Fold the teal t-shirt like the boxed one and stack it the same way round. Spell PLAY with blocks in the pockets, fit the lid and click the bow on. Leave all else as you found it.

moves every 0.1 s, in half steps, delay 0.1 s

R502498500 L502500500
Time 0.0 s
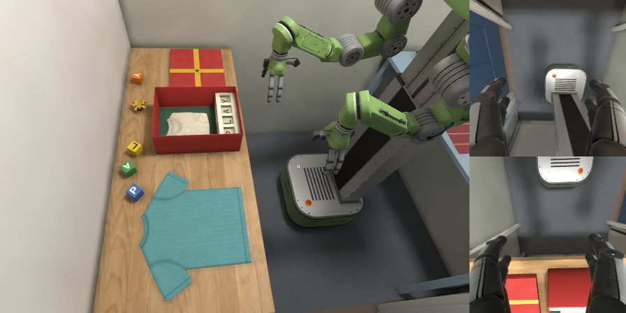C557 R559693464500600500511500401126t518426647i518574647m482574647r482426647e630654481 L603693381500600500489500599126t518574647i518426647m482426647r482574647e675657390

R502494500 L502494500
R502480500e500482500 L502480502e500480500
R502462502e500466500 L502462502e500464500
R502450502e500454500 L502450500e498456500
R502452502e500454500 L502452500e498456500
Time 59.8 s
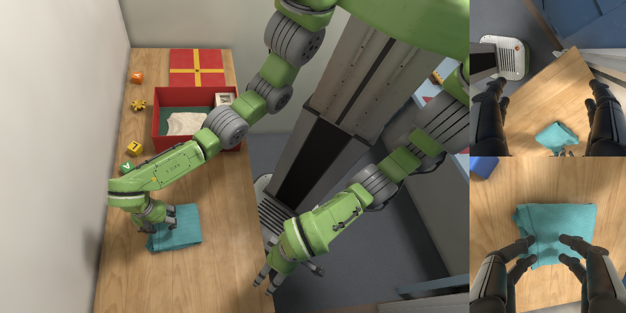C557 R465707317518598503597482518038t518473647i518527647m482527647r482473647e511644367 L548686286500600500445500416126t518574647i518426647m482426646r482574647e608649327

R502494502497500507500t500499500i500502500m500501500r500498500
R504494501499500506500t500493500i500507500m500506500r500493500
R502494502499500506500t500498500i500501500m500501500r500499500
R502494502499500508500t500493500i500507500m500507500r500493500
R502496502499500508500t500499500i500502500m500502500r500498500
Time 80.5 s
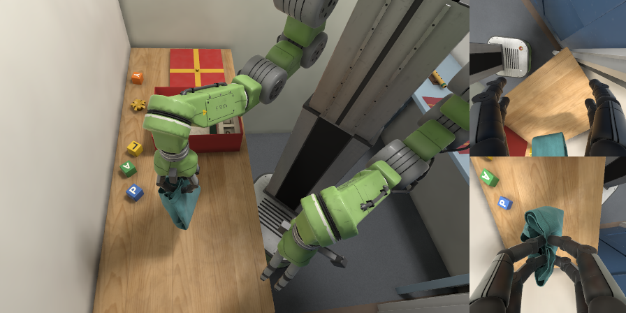C557 R482653328500600499600500493000t518492644i518507644m482509644r482492644e532613383 L548658286500600500445500416126t518574647i518426647m482426646r482574647e608622327

R496492533502530500500
R498492533502532500500
R496492533500532500500
R498494533500530500500
R498494535500530500500
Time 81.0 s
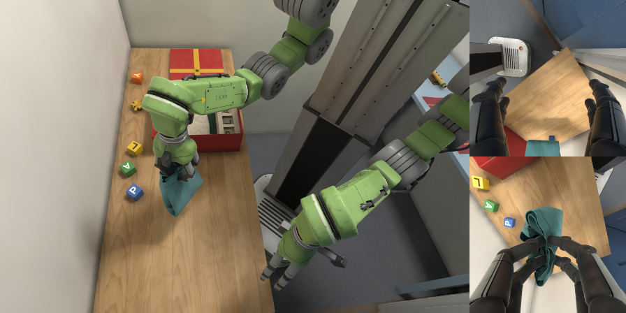C557 R480652335499600499595500469000t518492644i518507644m482509644r482492644e534614386 L548658286500600500445500416126t518574647i518426647m482426646r482574647e608622327

R498494535500530500500
R498496533500530502500
R500496533500530502500
R500496533498530502500
R500494535498530502500
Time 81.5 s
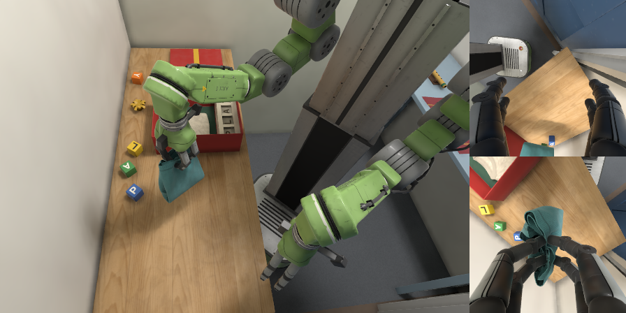C557 R480651344498600499583501444000t518492644i518507644m482509644r482492644e536615391 L548658286500600500445500416126t518574647i518426647m482426646r482574647e608622327

R502496534498530502500
R502496534499530504500
R502498532501530504500
R501498526500522502500
R502498514500512500500
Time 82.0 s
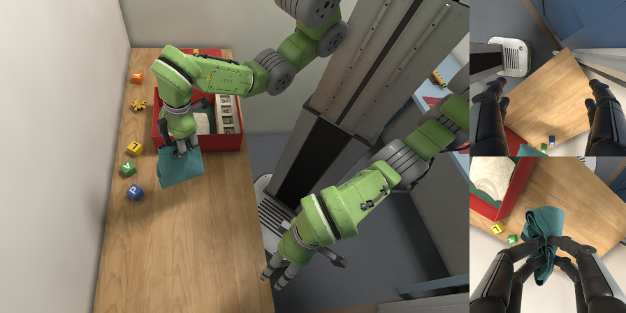C557 R479650352495600499565502424000t518492644i518507644m482509644r482492644e540618395 L548658286500600500445500416126t518574647i518426647m482426646r482574647e608622327

hold
hold
hold
hold
hold
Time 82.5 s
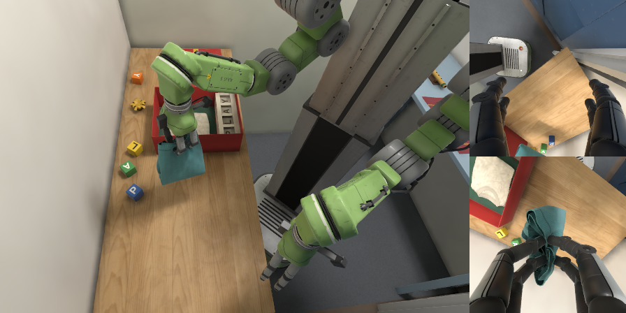C557 R479650354495600499561502421000t518492644i518507644m482509644r482492644e541618395 L548658286500600500445500416126t518574647i518426647m482426646r482574647e608622327

hold
hold
hold
hold
hold
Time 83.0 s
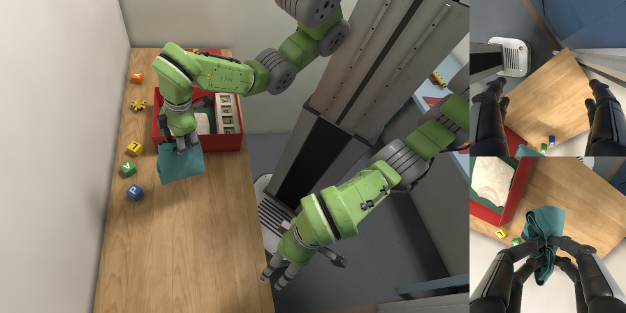C557 R479650354495600499561502421000t518492644i518507644m482509644r482492644e541618395 L548658286500600500445500416126t518574647i518426647m482426646r482574647e608622327

hold
hold
hold
hold
hold
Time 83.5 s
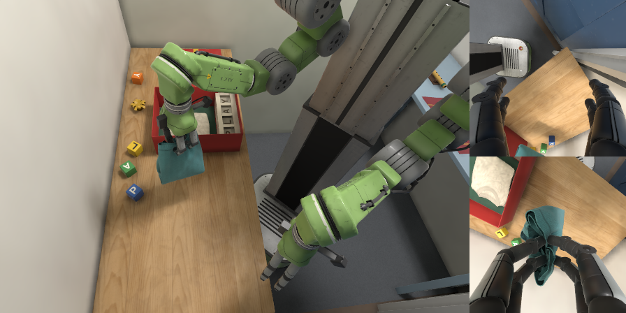C557 R479650354495600499561502421000t518492644i518507644m482509644r482492644e541618395 L548658286500600500445500416126t518574647i518426647m482426646r482574647e608622327

hold
hold
hold
hold
hold
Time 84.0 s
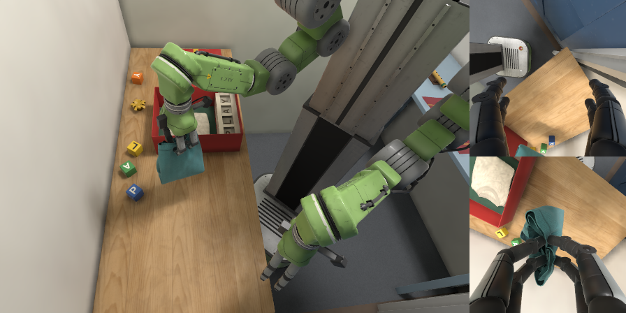C557 R479650354495600499561502421000t518492644i518507644m482509644r482492644e541618395 L548658286500600500445500416126t518574647i518426647m482426646r482574647e608622327

hold
hold
hold
hold
R499498504498504502500
R494500509497510505500
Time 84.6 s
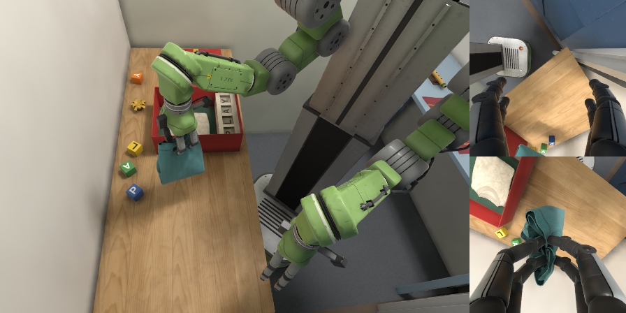C557 R479650354494600499560502420000t518492644i518507644m482509644r482492644e541618396 L548658286500600500445500416126t518574647i518426647m482426646r482574647e608622327

R489500516497516507500
R485500521496520509500
R482500526496524511500
R481500528496526511500
R483500529494528513500
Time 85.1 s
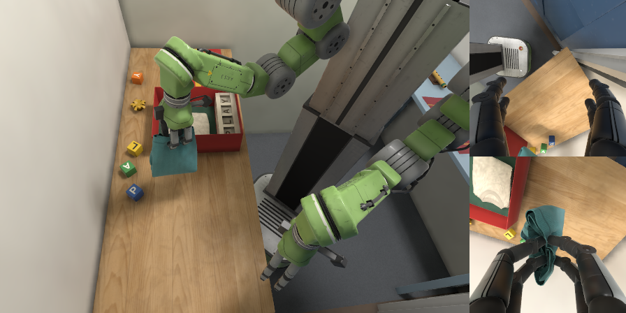C557 R475651359487599497546503411000t518492644i518507644m482509644r482492644e541622397 L548658286500600500445500416126t518574647i518426647m482426646r482574647e608622327

R485500531494528513500e516516511
R490500532496528513500e521510513
R492500532496528511500
R496500533494528509500
R496498535493528505500
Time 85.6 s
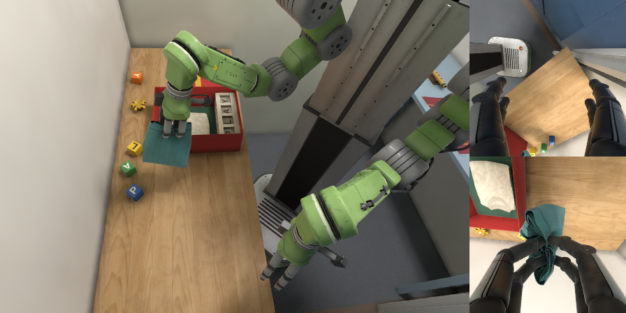C557 R471651367476597497522503403000t518492644i518506644m482509644r482492644e545627399 L548658286500600500445500416126t518574647i518426647m482426646r482574647e608622327

R499500537494530501500i500462471
R497498539494530499500
R497498539492530499500
R497498541492530499500
R497496541494530499500
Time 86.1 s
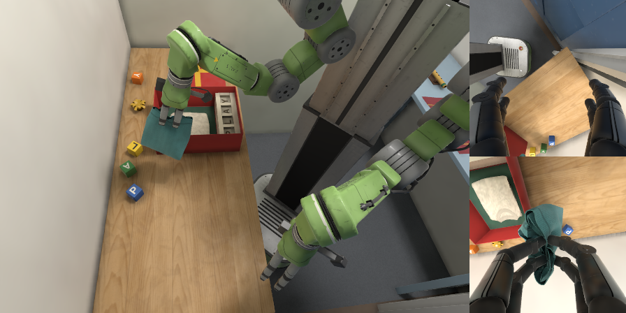C557 R470651376474597497496495400000t518492644i518506644m482509644r482492644e548630401 L548658286500600500445500416126t518574647i518426647m482426646r482574647e608622327

R502498502500500500500
hold
hold
hold
hold
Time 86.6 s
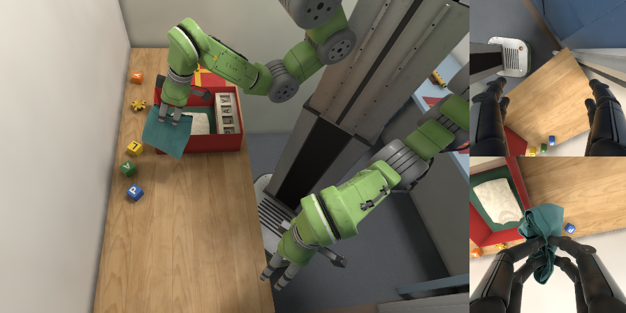C557 R469651378474597497493495400000t517492644i518506644m482509644r482492644e548631401 L548658286500600500445500416126t518574647i518426647m482426646r482574647e607622327

hold
hold
hold
hold
hold
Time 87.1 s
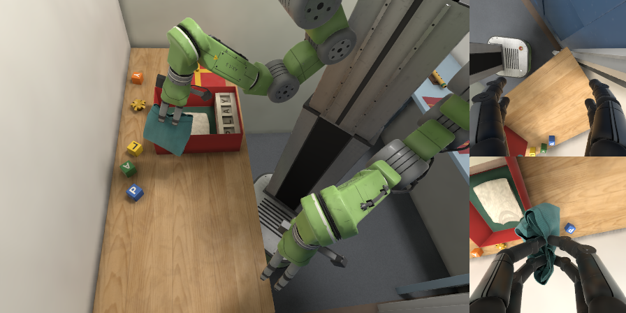C557 R469651378474597497493495400000t517492644i518506644m482509644r482492644e548630401 L548658286500600500445500416126t518574647i518426647m482426646r482574647e608622327

hold
hold
hold
hold
hold
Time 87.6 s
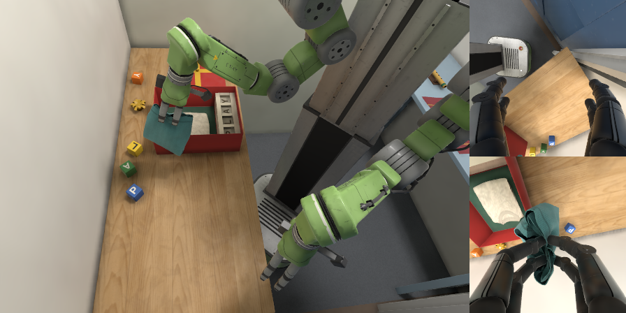C557 R469651378474597497493495400000t517492644i518506644m482509644r482492644e548630401 L548658286500600500445500416126t518574647i518426647m482426646r482574647e608622327

hold
hold
hold
hold
hold
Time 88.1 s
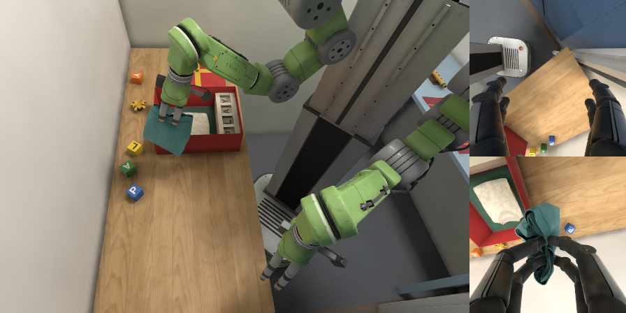C557 R469651378474597497493495400000t517492644i518506644m482509644r482492644e548630401 L548658286500600500445500416126t518574647i518426647m482426646r482574647e608622327

hold
hold
hold
hold
hold
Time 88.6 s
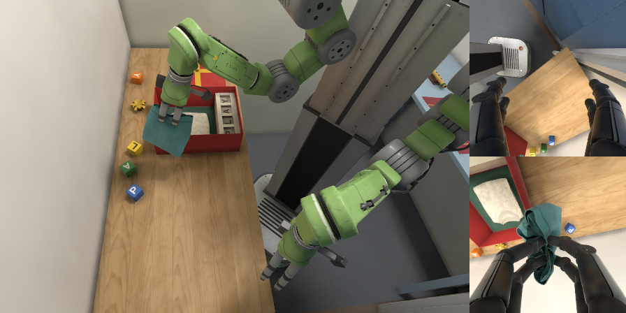C557 R469651378474597497493495400000t517492644i518506644m482509644r482492644e548630401 L548658286500600500445500416126t518574647i518426647m482426646r482574647e608622327

hold
hold
hold
hold
hold
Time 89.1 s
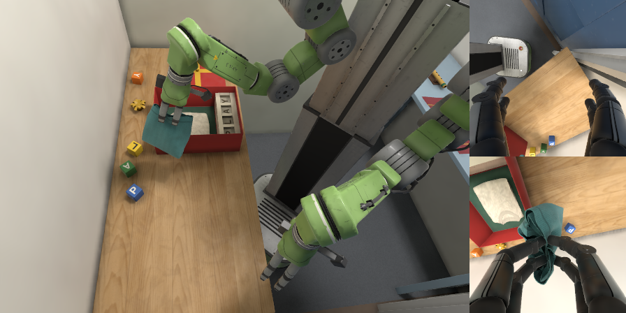C557 R469651378474597497493495400000t517492644i518506644m482509644r482492644e548630401 L548658286500600500445500416126t518574647i518426647m482426646r482574647e608622327

hold
hold
hold
hold
hold
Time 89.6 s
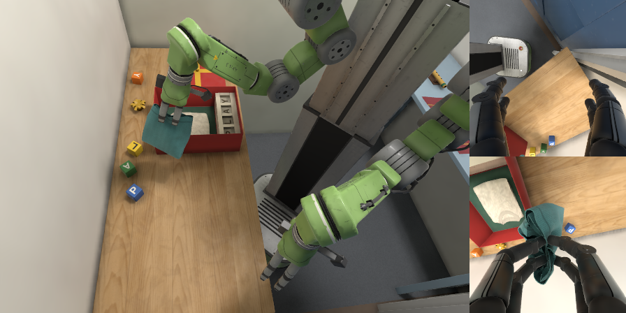C557 R469651378474597497493495400000t517492644i518506644m482509644r482492644e548630401 L548658286500600500445500416126t518574647i518426647m482426646r482574647e608622327

hold
hold
hold
hold
hold
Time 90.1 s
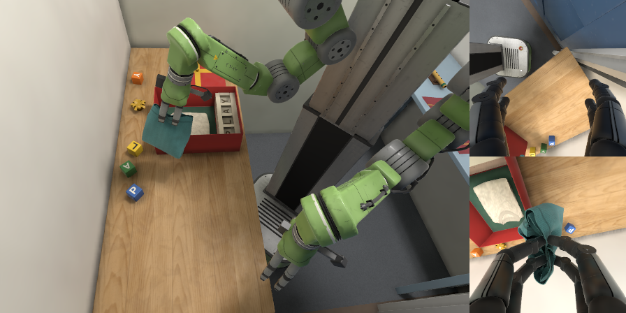C557 R469651378474597497493495400000t517492644i518506644m482509644r482492644e548630401 L548658286500600500445500416126t518574647i518426647m482426646r482574647e608622327

hold
hold
hold
R500498500498504500500
R498498500496510503500
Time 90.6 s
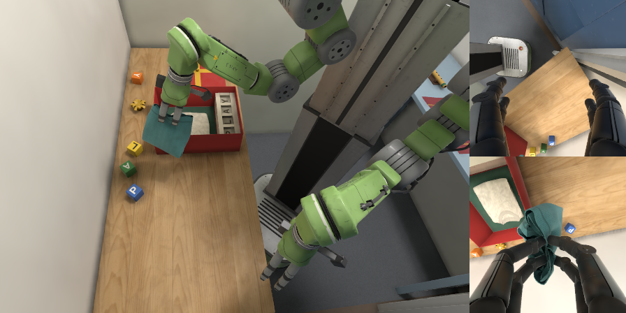C557 R469651378474597497493495400000t517492644i518506644m482509644r482492644e548630401 L548658286500600500445500416126t518574647i518426647m482426646r482574647e608622327

R496498501494514503500e498504500
R494500503494518503500
R493500505492522503500e496502501
R491500506491524504500e498504500
R491498508491524504500
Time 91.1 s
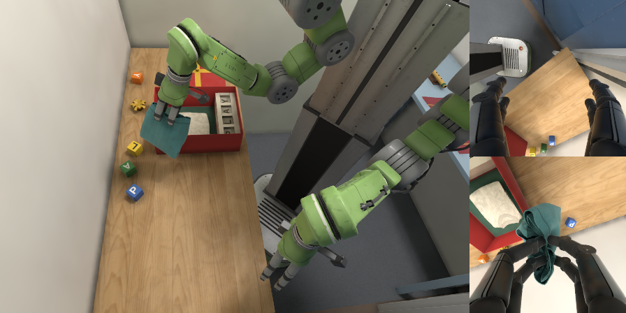C557 R467651378471596496478489403000t517492644i518506644m482509644r482492644e547632401 L548658286500600500445500416126t518574647i518426647m482426646r482574647e608622327

R494498509492526503500
R494498511492526503500
R496498511491526504500
R496498513491524504500
R496498513491524504500
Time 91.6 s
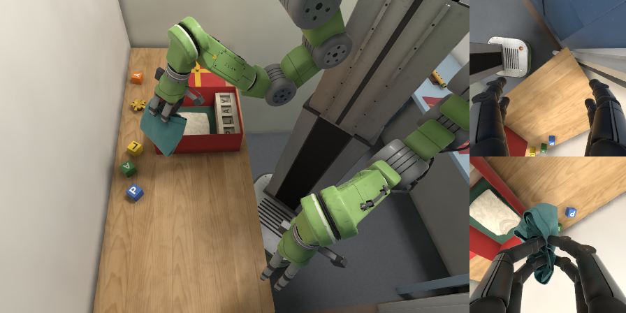C557 R465651381467594495455480413000t517492644i518506643m482509644r482492644e547635401 L548658286500600500445500416126t518574647i518426647m482426646r482574647e608622327

R499498514492526503500
R499500516492526503500
R500500520492524501500
R501498526490524500500
R502498534490526500500
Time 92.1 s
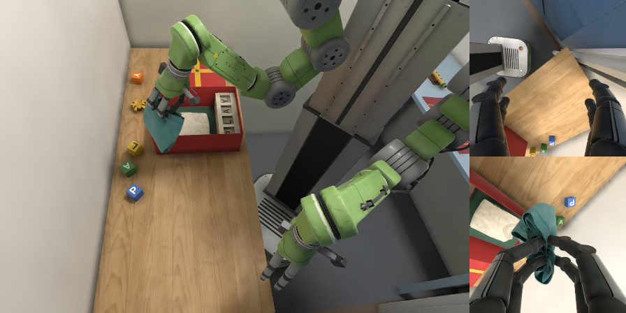C557 R464651385464593496437473427000t517492644i518506643m482509644r482492644e547637401 L548658286500600500445500416126t518574647i518426647m482426646r482574647e608622327

R501500538492526499500
R502500544492524499500
R503500548492524499500
R501498551492526499500
R501498551490526500500
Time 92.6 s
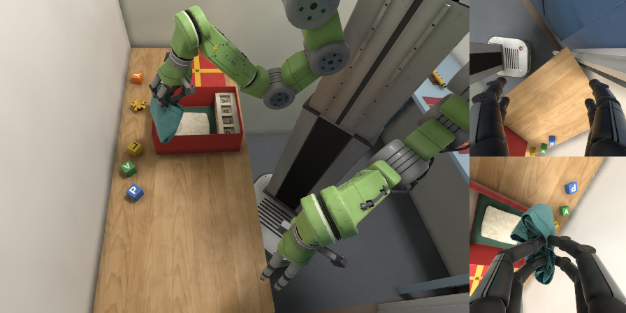C557 R464651396464593496424468444000t517492644i518506643m482509644r482492644e548638401 L548658286500600500445500416126t518574647i518426647m482426646r482574647e608622327

R505500548491524497500
R506502546491522497500
R510504545495520495500
R514508546497516494500
R523514547497514492500
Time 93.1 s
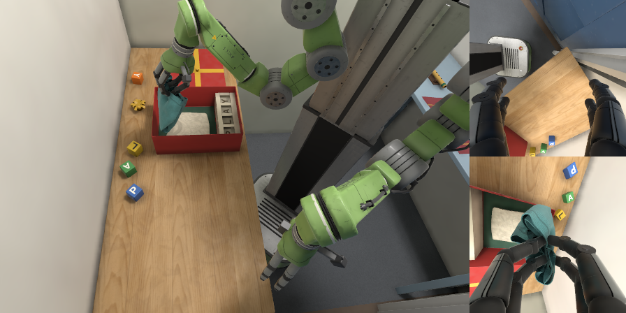C557 R465652408466594496413467462000t517492644i518506643m482509644r482492644e548638401 L548658286500600500445500416126t518574647i518426647m482426646r482574647e607622327

R529518548497512492500
R533520547499512492500
R536524542499514492500
R537526536497514492500
R538526530497512492500
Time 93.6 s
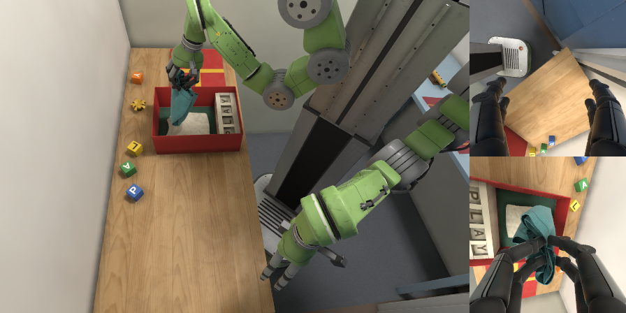C557 R473658419472596497408472474000t517492644i518506643m482509644r482492644e551638401 L548658286500600500445500416126t518574647i518426647m482426646r482574647e607622327

R538524522501510492500
R539524515502506489500
R539526511502504487500
R540530509500504488500
R540532509502504487500
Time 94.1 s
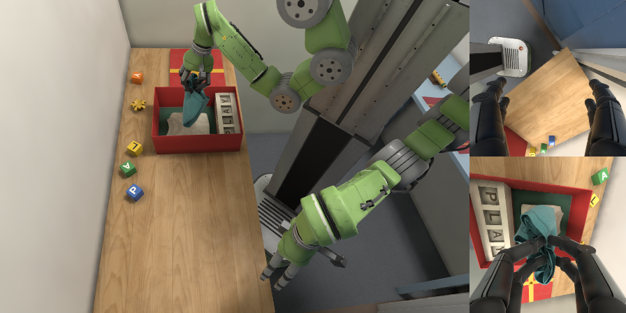C557 R483666424481598498404481480000t517492644i518506643m482509644r482492644e558638397 L548658286500600500445500416126t518574647i518426647m482426646r482574647e607622327

R540532509501502486500
R540530509502502487500
R536526508500502490500
R529522505501502492500
R521516504501502494500
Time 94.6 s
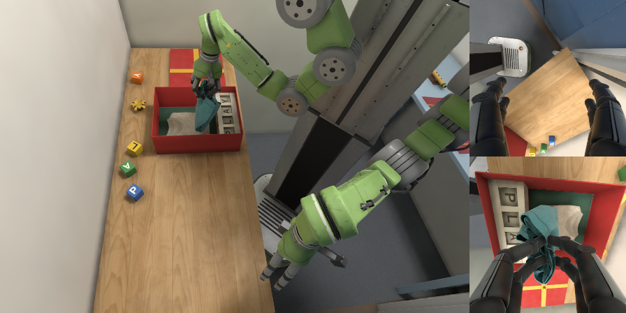C557 R492673426491600499402491481000t517492644i518506643m482509644r482492644e562638395 L548658286500600500445500416126t518574647i518426647m482426646r482574647e607622327

R513508502
R504502501500500498500
hold
hold
hold
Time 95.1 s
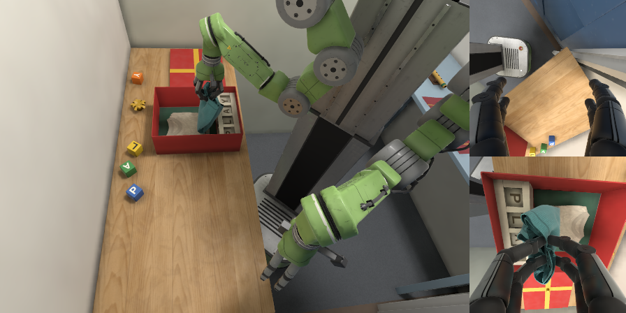C557 R494674426493600499402493482000t517492644i518506643m482509644r482492644e563638394 L548658286500600500445500416126t518574647i518426647m482426646r482574647e607622327

hold
hold
hold
hold
hold
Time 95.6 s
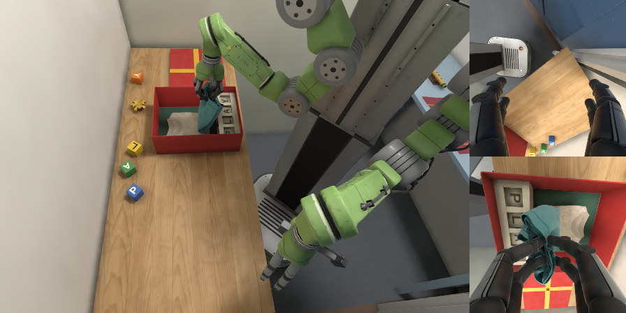C557 R494674426493600499402493482000t517492644i518506643m482509644r482492644e563638394 L548658286500600500445500416126t518574647i518426647m482426646r482574647e607622327

hold
hold
hold
hold
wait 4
R508502501500498500500
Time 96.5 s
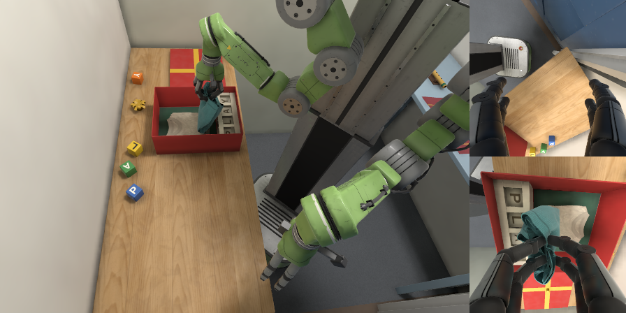C557 R494674426493600499402493482000t517492644i518506643m482509644r482492644e563638394 L548658286500600500445500416126t518574647i518426647m482426646r482574647e607622327

R513506502500494500500e513496492
R518512501500490500500e516496489
R518516501502488498500e516498489
R516522501502488498500
R510524500502488498500
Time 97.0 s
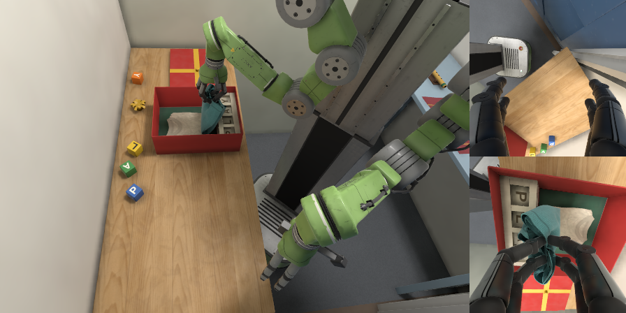C557 R497677426494600500404494474000t517492644i518506643m482509644r482492644e566638392 L548658286500600500445500416126t518574647i518426647m482426646r482574647e607622327

R502528502502492498500
R496528501501498496500
R490520500
R482510499499504496500
R473504499499504496500
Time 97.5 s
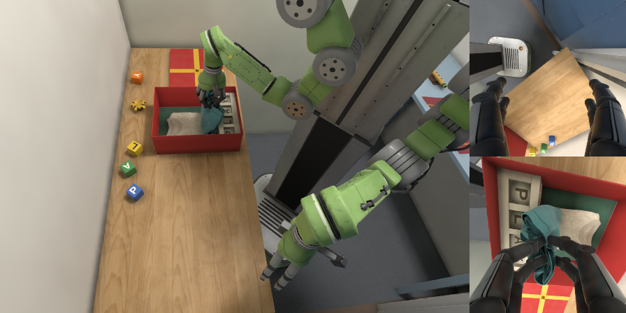C557 R496684426497600500405497470000t517492644i518506643m482509644r482492644e566639393 L548658286500600500445500416126t518574647i518426647m482426646r482574647e608622327

R467502498502504498500
R467504498502504498500
R469506497500504498500
R471506499500504500500
R471506497500504500500
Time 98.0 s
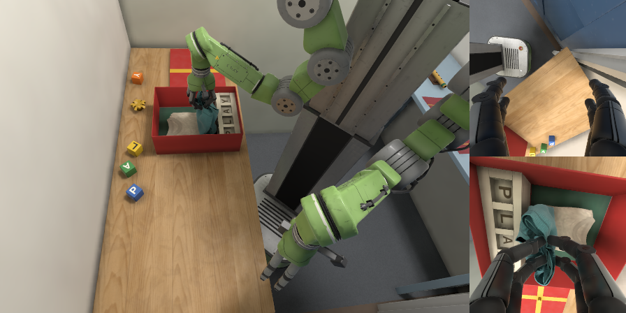C557 R488685425500600500403500474000t517492644i518506643m482509644r482492644e558641398 L548658286500600500445500416126t518574647i518426647m482426646r482574647e608622327

R473508497500504500500
R473510497498504500500
R475512498498506500500
R473510499500506502500
R475512498500504502500
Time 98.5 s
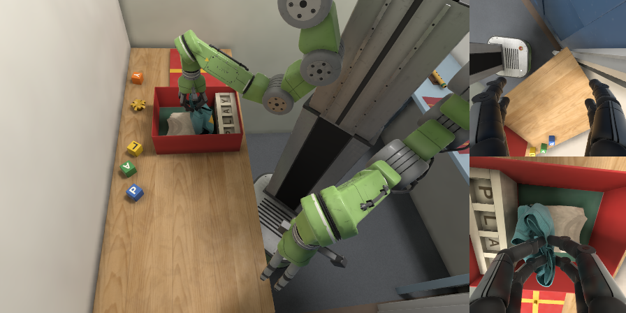C557 R480688424500600500402500478000t517492644i518506643m482509644r482492644e552643400 L548658286500600500445500416126t518574647i518426647m482426646r482574647e608622327

R475514496500504500500
R477516498500504500500
R477516498500504502500
R480516500500504502500
R484514499500504500500
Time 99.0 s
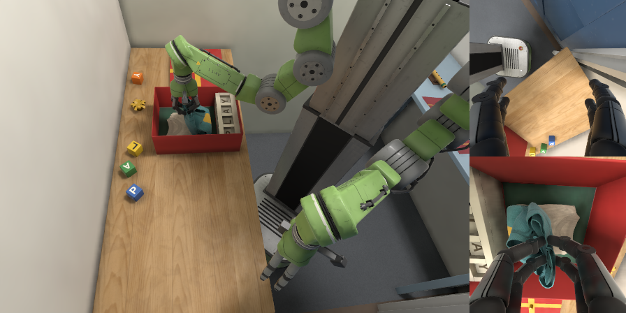C557 R473693423500600500402500481000t517492644i518506643m482509644r482492644e547645402 L548658286500600500445500416126t518574647i518426647m482426646r482574647e608622327

R488510500
R492508499500502502500
R498504500
hold
hold
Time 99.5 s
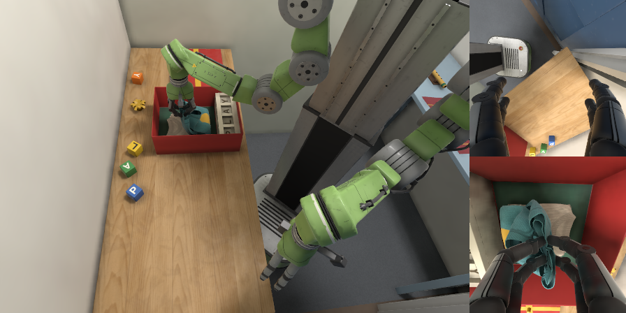C557 R470695423500600501401500483000t517492644i518506643m482509644r482492644e544645403 L548658286500600500445500416126t518574647i518426647m482426646r482574647e607622327

hold
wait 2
R498502500
R494506499500502500500
R490510500
R487512498500502500500
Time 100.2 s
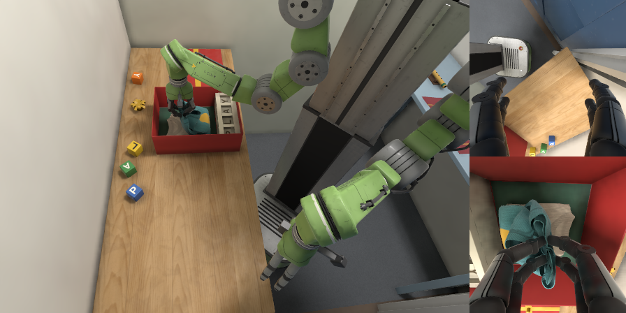C557 R469696423500600501401500484000t517492644i518506643m482509644r482492644e543646403 L548658286500600500445500416126t518574647i518426647m482426646r482574647e607622327

R486516499500502500500
R484518499500504500500
R484520499
R486520499498504500500
R487520498
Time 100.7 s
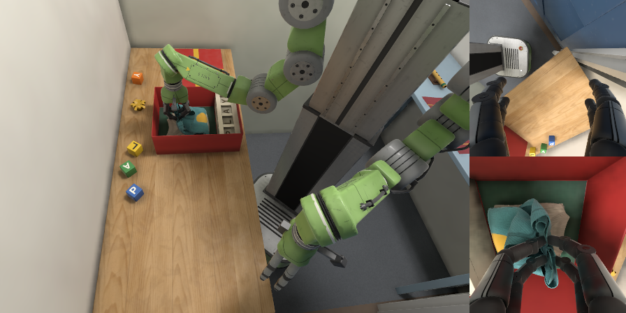C557 R465701423500600501401500486000t517492644i518506643m482509644r482492644e539646404 L548658286500600500445500416126t518574647i518426647m482426646r482574647e608622327

R487520498500502502500
R487522498
R490522500500502502500
R492522499
R494520499500502500500
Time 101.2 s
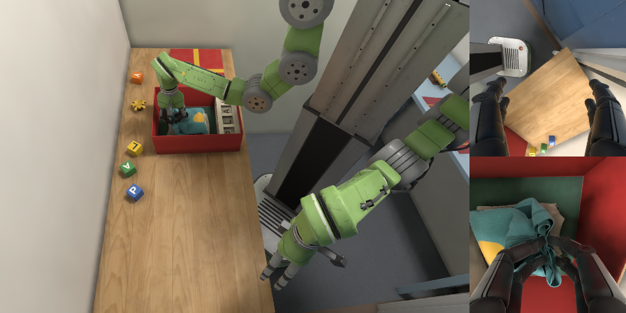C557 R461707422500600500401500488000t517492644i518506643m482509644r482492644e536647404 L548658286500600500445500416126t518574647i518426647m482426646r482574647e608622327

R494514499
R498510500
R500504500
hold
hold
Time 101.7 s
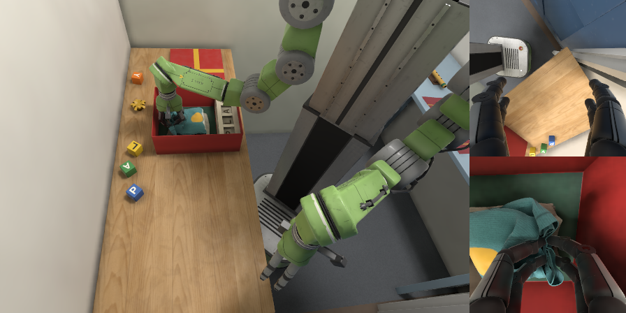C557 R460711422500600500401500489000t517492644i518506643m482509644r482492644e535648405 L548658286500600500445500416126t518574647i518426647m482426646r482574647e608622327

hold
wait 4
R504504501
R506506501i500463472r500539471
R506504501499500504500t501520488i500473482m500469481r500529481
R506500501499500508500t501502498i500495497m500492496r500507496
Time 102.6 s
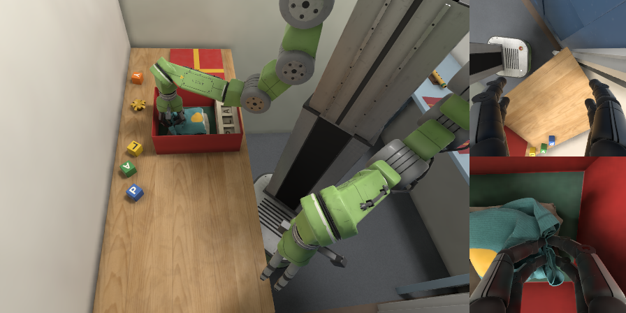C557 R460711422500600500401500488000t517492644i518506643m482509644r482492644e535648405 L548658286500600500445500416126t518574647i518426647m482426646r482574647e608622327

Rt501489502i500513503m500510502r500489502
Rt501487502i500517503m500513502r500486502
Rt501487503i500519504m500514503r500485503
Rt500494501i500509501m500508501r500487502
Rt500499501i500502501m500502501r500491502
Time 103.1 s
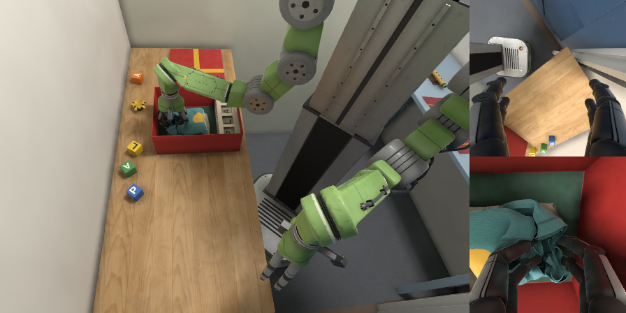C557 R460711422497600500401497488029t519478647i518523647m482522647r482479646e538648404 L548658286500600500445500416126t518574647i518426647m482426646r482574647e608622327

Rt500501500m500499500
Rt500504499i500496499m500495499r500503500
Rt500507498i500490497m500490497r500511497
R502490502t500508497i500489496m500489496r500513496
R502480500t500504499i500494498m500494498r500508498
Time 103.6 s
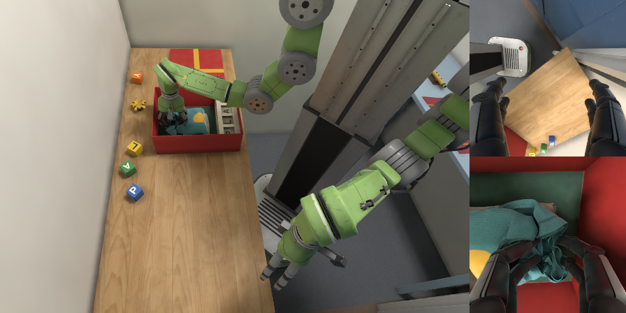C557 R460711422497600500401497488018t518483646i518517645m482516645r482482645e538648404 L548658286500600500445500416126t518574647i518426647m482426646r482574647e608622327

R500472500i500499500m500499500r500502500
R500466500t500499501i500502501r500499501
R500464500i500503502m500502502r500498502
R500462500t500499501
R502462500i500502501m500502501r500498501
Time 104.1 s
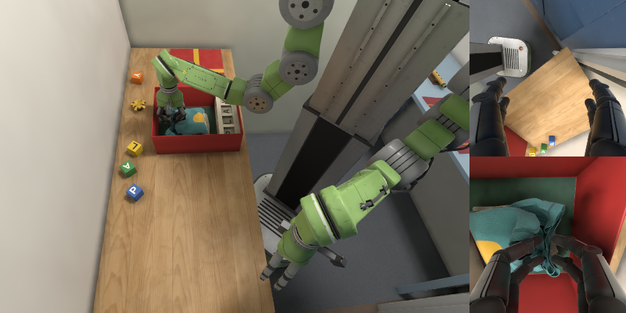C557 R460704422496600500401496489014t518485645i518514645m482514645r482485645e537647404 L548658286500600500445500416126t518574647i518426647m482426646r482574647e608622327

R502466500t500494501i500506501m500507501r500494501
R502480502
R502492500
hold
hold
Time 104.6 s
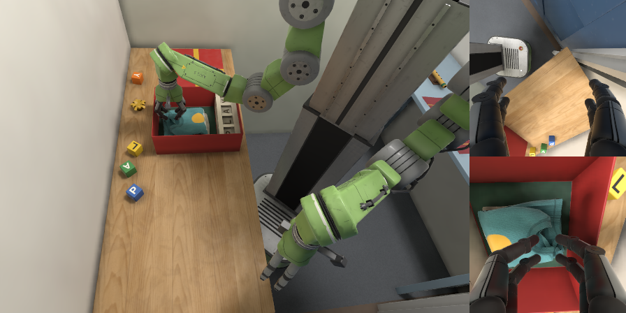C557 R460698422497600500401497488025t518479647i518520646m482521647r482480647e536646404 L548658286500600500445500416126t518574647i518426647m482426646r482574647e608622327

R502498502
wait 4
R504498501500496500500i500501500r500499500
R506498501500490500500t500499500i500502500m500501500r500498500
R510496500500482500500
R511496502500476498500t500497500i500503500m500503500r500497500
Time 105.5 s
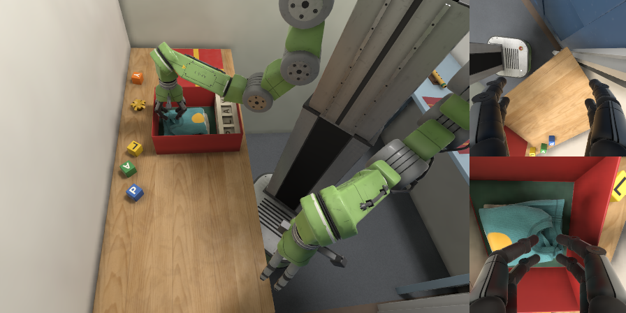C557 R460698422497600500401497484027t518478647i518522646m482522647r482478647e537646404 L548658286500600500445500416126t518574647i518426647m482426646r482574647e608622327

R513496504500472498500t500498500m500502500r500498500
R513496502500468498500t500497500i500503500m500503500r500498500
R513496502502468500500r500498500
R513498502502468500500t500497500i500503500m500503500r500497500
R513498502500468498500
